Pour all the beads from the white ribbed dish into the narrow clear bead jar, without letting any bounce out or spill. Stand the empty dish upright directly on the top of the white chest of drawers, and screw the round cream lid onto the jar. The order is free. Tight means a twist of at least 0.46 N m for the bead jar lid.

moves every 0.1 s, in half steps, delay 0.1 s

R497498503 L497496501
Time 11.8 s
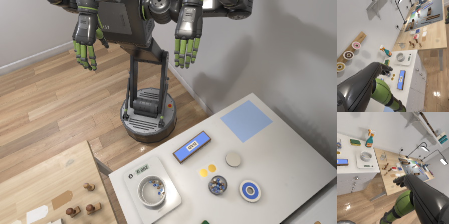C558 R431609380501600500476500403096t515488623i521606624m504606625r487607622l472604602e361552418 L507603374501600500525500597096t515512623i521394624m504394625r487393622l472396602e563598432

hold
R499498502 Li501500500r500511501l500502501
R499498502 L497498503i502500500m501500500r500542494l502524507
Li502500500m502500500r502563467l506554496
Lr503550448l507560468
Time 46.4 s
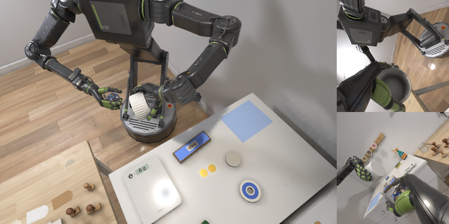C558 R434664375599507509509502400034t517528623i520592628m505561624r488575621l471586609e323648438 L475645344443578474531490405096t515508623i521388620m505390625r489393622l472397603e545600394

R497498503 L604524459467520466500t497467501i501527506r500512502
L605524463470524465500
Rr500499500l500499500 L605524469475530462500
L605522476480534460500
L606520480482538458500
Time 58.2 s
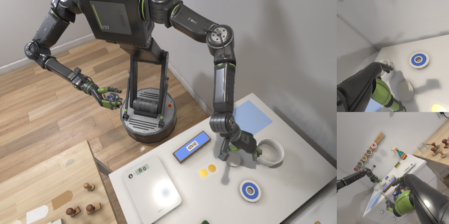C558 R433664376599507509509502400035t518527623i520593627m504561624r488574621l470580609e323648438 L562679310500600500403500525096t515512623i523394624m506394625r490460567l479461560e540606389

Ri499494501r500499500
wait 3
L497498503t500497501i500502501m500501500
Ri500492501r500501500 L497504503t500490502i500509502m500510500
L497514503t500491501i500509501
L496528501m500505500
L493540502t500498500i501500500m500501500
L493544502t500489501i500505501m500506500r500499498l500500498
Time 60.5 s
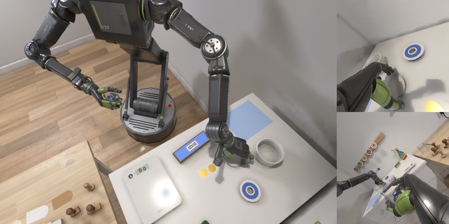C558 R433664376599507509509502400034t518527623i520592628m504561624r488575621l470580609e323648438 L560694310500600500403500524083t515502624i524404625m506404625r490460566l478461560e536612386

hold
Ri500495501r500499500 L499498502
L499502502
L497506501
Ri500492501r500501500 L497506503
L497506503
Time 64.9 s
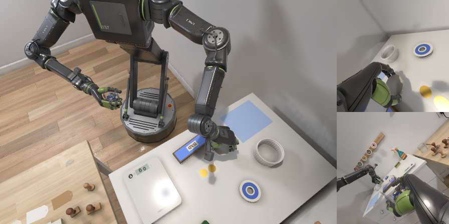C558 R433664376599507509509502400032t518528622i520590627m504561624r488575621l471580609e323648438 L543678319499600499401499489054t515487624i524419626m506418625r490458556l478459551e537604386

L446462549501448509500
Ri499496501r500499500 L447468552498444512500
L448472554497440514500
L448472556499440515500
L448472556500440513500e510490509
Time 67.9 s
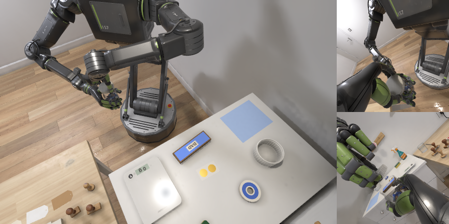C558 R433664376599507509509502400034t517528623i520592627m504561624r488575621l470581609e323648438 L425644374501600500572499430054t515487624i523419625m506418625r490457556l478459551e510589373

L501506503
hold
Rr500499500l500499500
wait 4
Rr500501500l501498500 L501498503
L501500503
hold
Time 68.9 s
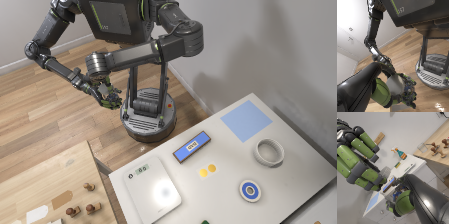C558 R433664376599507509509502400034t517528623i520592627m504561624r488575621l470580609e323648438 L425645374500600500572500430054t515487624i523419625m506418625r490457556l478459551e510590373

hold
Lm501521495
Ri501493501r500499500
L501502503502500501500
L501508504504500499500
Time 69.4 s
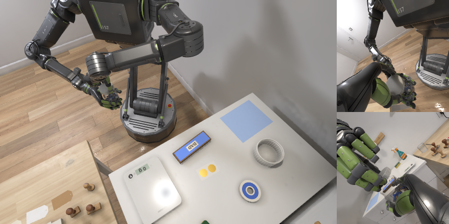C558 R433664376599507509509502400034t517528623i520591628m504561624r488575621l470580609e323648438 L425646374500600500572500430054t515488624i524419625m507418625r490457556l478459551e511590373

L501510504505500497500
L501510504
Rr500501500 L501508503503500499500
L501504503
L501504503
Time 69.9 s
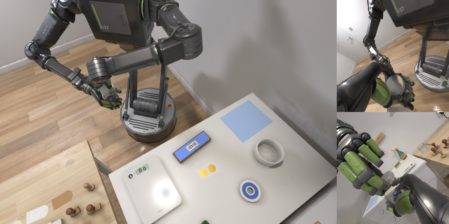C558 R433664376599507509509502400033t517528623i520591628m504561624r488575621l470580609e323648438 L425648374502600504572501430054t515488624i524419625m507418625r490457556l478459551e510592373

L501504503
L501504503
hold
Ri499494501r500499500l501499500 L501502503
hold
hold
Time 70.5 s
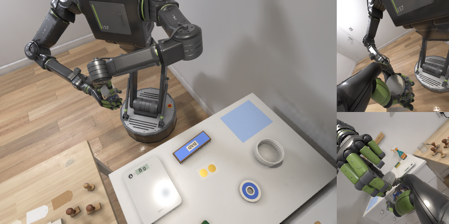C558 R433665376599507509509502400034t517528623i520592628m504561624r488575621l470580609e323648438 L425649374501600504572502430054t515487624i524419625m507418625r490457556l478459551e510593373

hold
L499502502
Rt502517496r500501500
L499502504
hold
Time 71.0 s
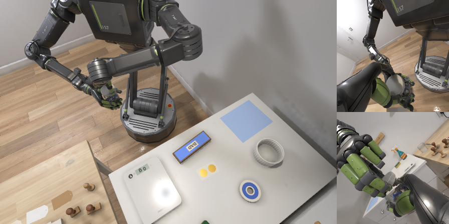C558 R433665376599506509509502400034t516527623i519592628m504561624r488575621l470580609e323648438 L425650374501600504572502430054t515488624i524419625m507418625r490457556l478459551e510593373

L499502504
hold
Rt503517496r500499500
hold
L499502502
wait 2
Rt504517496r500501500l500499500
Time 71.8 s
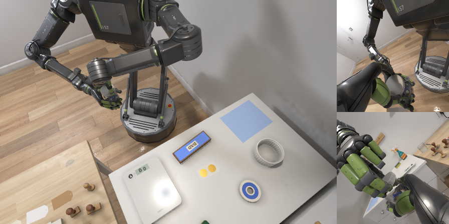C558 R433665376599506509509502400034t516527623i519592628m504561624r488574621l470580609e323648438 L425650375501600504572502430054t515488624i524419625m507418625r490457556l478459551e509593373

L499500504
L497502503
hold
L499500504
Rt501517496r500499500l501500500 L496498505
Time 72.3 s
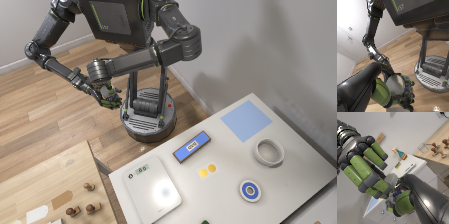C558 R433664376599507509509502400034t518527623i520592628m504561624r488575621l470580609e323648438 L424650375502600504572501431054t515488624i524420625m507419625r490457556l478459551e509593372

hold
L498500506
L499502504
L499502504
Rr500501500 L499502504
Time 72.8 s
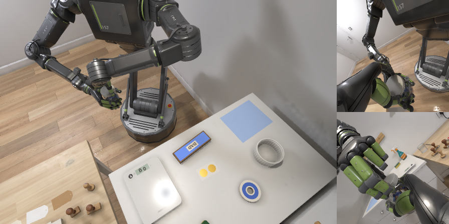C558 R433665376599507509509502400034t517527623i520592628m504561624r488574621l470580609e323648438 L424651375502600503572501431054t515488624i524420625m507419625r490457556l478459551e509593372

hold
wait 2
L499500504499506502500
L499500504499514502500
Rr500499500 L499500504502526501500
L501502503502540501500
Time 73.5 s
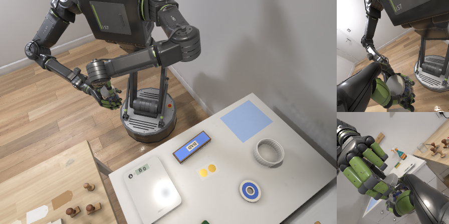C558 R433665376599507509509502400034t517527623i519591628m504561624r488575621l470580609e323648439 L424651375501600503567501426054t516488624i524420625m507419625r490457556l478459551e506594371

L499500502502564501500
L499500502502584501500
L500500500504594501500
Rr500501500 L498500499504596501500
L498500499504596501500
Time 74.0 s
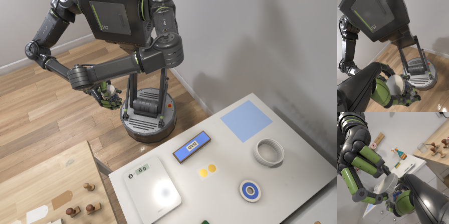C558 R433665375599506509509502400034t517527623i519592628m504561624r488574621l470580609e323648438 L424651374501600503504503400054t516488624i524420625m507419625r490457556l478459551e488597368

L500500500501596503500
L500500500501594503500
L498498499502594501500
Rr500499500 L497498497502596501500
L497500497501596503500
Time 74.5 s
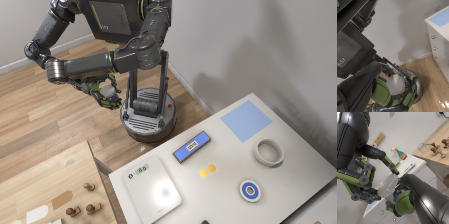C558 R433664375599506509509502400034t517527623i519592628m504561624r488575621l470580609e323648438 L424652374502600504425504434054t516488624i524419625m507418625r490457556l478459551e472596370

L498500499501596503500
L498498499501594503500
L498500499501594503500
Rr500501500 L498500499501596503500
L496500501501596503500
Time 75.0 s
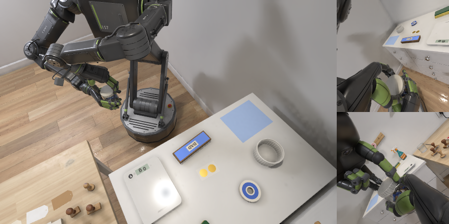C558 R432665375599507509509503400034t518527623i519592628m504561624r488574621l470580609e323648438 L423652374502600504401501516054t515487624i523419625m507418625r490457556l478459551e468589372

L497500501503594505500
L497498501503594505500
L497498503503596503500
L497500503503596503500
Ri501493501r500499500 L499500504503596503500
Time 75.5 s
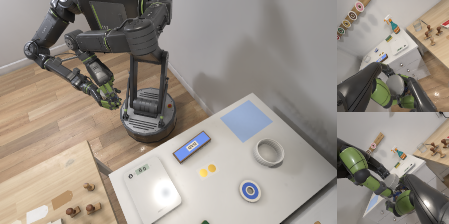C558 R432665375599506509509503400034t518527623i519592628m504561624r488575621l470580609e323648438 L423652375502600504451498587054t514487624i523419625m507418625r490457556l478459551e479584371

L499500504503592505500
L499500504503578505500
L499500504501560503500
L499500504501548503500
Rt501517496i501495501r500501500 L499500504501540503500
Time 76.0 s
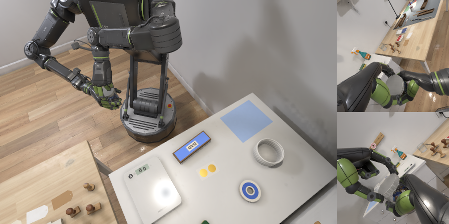C558 R433665375599506509509503400034t518527623i520591628m504561624r488574621l470580609e323648438 L423653375502600503519496598054t514487624i523419625m507418625r490457556l478459551e497584371

L499500504501532503500
L499500504501528503500
Ri500492501r500499500 L499500504501526503500
L499500504499524502500
L499500504499524502500
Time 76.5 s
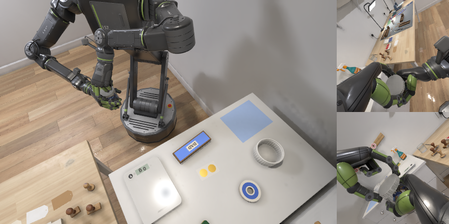C558 R432665375599506509508502400034t517527623i520591628m504561624r488575621l470580609e323649439 L423652375502600503544496590054t517488624i523419625m506419625r490457556l478459551e505586373

Ri501495500r500501500 L496500505502526501500
L496500505502526501500
L499500504501526503500
Ri500498501m500496499 L501500504501520503500
Rr500499500 L500500506499514502500t497457487i499522496
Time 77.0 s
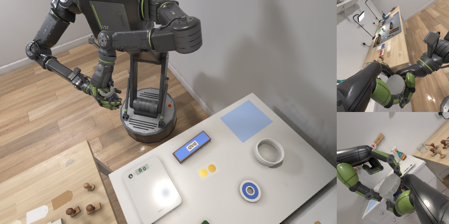C558 R433665375599507508508502400032t517528623i520589627m504561624r488575621l470581609e323650439 L423652375502600503562496579053t520488624i522419625m506419625r490457556l478459551e510587374

L498502506500512500500
Rt503517496i500493501 L498502506502512501500
L498500506501510503500t495457487m501519495
Rr500501500 L500500506499512502500
L500500506500512500500t494457487
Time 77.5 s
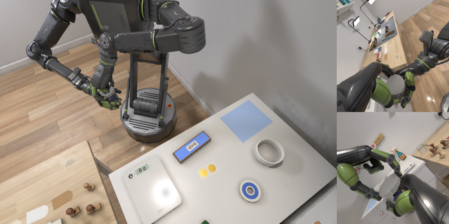C558 R432665375599507508507502400033t517528623i520591628m504561624r488574621l470581609e323650440 L423653375502600503567496574053t520488624i522419625m506419625r490457556l478459551e512588375

L500502506500512500500
L498502506499512502500t493458487
Ri499494501r500499500 L500500506501512503500
L500500506502512501500
R501498503500500500500 L501498503500500500500t492458487
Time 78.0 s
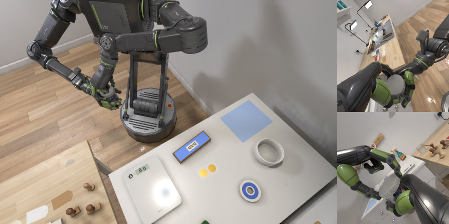C558 R432665375599507507507502400034t518527623i520592628m504560624r488575621l470581609e323650440 L423653375501600503572497569054t519488624i522419625m506419625r490457556l478459551e514588375

hold
Rm500498500r500501500
hold
hold
Rt500514497i500494501 Lt493458487
Rt500505499i500498500m500499499
